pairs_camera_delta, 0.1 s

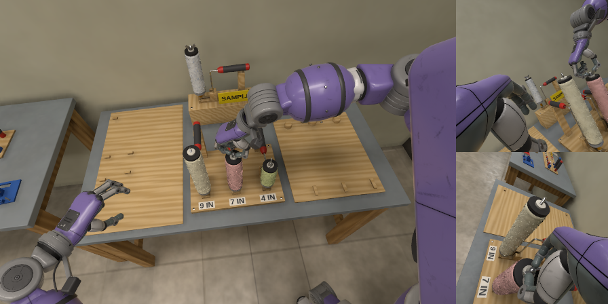R 20 8 697, 22 58 79, -92 -13 36, 6, tips 22 32 106, 18 62 108, 6 44 74, -10 40 65. L -266 128 591, 36 1 93, -17 98 6, 51, tips 15 -14 124, 24 -80 125, 6 -79 125, -10 -40 66. Base. Camera 861, -6 -54 -84

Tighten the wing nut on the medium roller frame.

R: position x=+0 y=+0 z=+0 rotation rx=+0.2 ry=-2.9 rz=-4.4 grip=-5 thumb thumb_x=+3 thumb_y=+3 thumb_z=-2 index index_x=+0 index_y=-1 index_z=+0 middle middle_x=+0 middle_y=+0 middle_z=+0 ring ring_x=+0 ring_y=+0 ring_z=+0 | L: position x=+0 y=+0 z=+0 thumb thumb_x=+0 thumb_y=+0 thumb_z=+0 ring ring_x=+0 ring_y=+0 ring_z=+0 | base forward=+0 left=+0 turn_left=+0.0
